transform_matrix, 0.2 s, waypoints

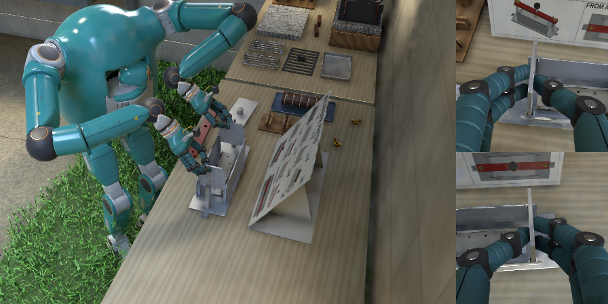R 576 -38 139, 60 31 -74, 49 -87 2, 0, tips 0 -8 145, 12 7 146, -12 7 147. L 462 158 136, 61 42 -67, 56 -83 -1, 0, tips 0 8 145, 12 -7 146, -12 -8 146. Base. Camera 1298 -668 1066, -52 53 -67, 69 72 3
right matrix: 0.637 0.488 0.597 0.576 0.375 -0.873 0.312 -0.038 0.673 0.025 -0.739 0.139; gripper: 0.000; thumb: 0.000 -0.008 0.145; index: 0.012 0.007 0.146; middle: -0.012 0.007 0.147
left matrix: 0.555 0.561 0.614 0.462 0.367 -0.828 0.425 0.158 0.746 -0.010 -0.665 0.136; gripper: 0.000; thumb: 0.000 0.008 0.145; index: 0.012 -0.007 0.146; middle: -0.012 -0.008 0.146
base: 0.000 0.000 0.000

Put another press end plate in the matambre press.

right matrix: 0.637 0.488 0.596 0.575 0.374 -0.873 0.314 -0.038 0.674 0.023 -0.739 0.113; thumb: 0.000 0.011 0.134; index: 0.012 -0.009 0.138; middle: -0.012 -0.011 0.138
left matrix: 0.554 0.561 0.616 0.462 0.367 -0.828 0.424 0.156 0.747 -0.009 -0.664 0.111; thumb: 0.000 -0.012 0.134; index: 0.012 0.009 0.138; middle: -0.012 0.007 0.140
